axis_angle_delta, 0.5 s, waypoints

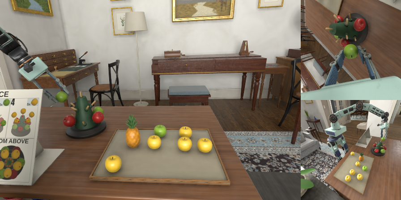R 697 191 172, 25 -47 -85, -69 53 -49, 49. Base. Camera -77 -361 417, 93 14 -33, 14 -99 -5

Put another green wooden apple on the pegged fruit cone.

position: -0.4 -0.7 -6.5; rotation: 0.69 -0.58 0.43 0.4; gripper: 4.3
